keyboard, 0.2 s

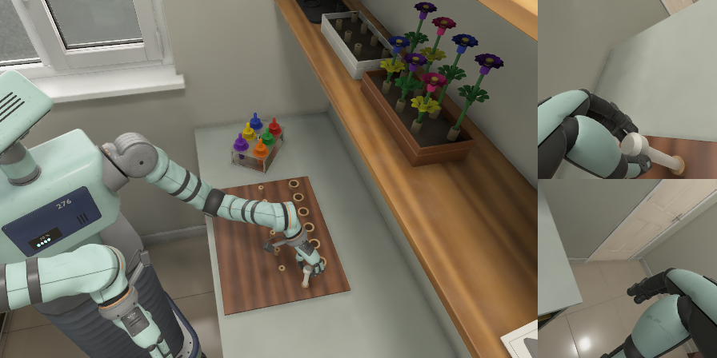R -210 733 241, 0 100 0, 66 0 -75, 81, tips 13 -10 103, 18 89 104, 3 90 105. L 120 977 532, 0 100 0, -85 0 52, 24, tips 13 -22 104, 18 -57 105, 3 -58 105. Base. Camera 1096, 1 74 67, 100 -1 0

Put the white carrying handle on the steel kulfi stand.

L> r8 x17 thumb 1 -6 -2 index 0 5 -1 middle -1 3 -1
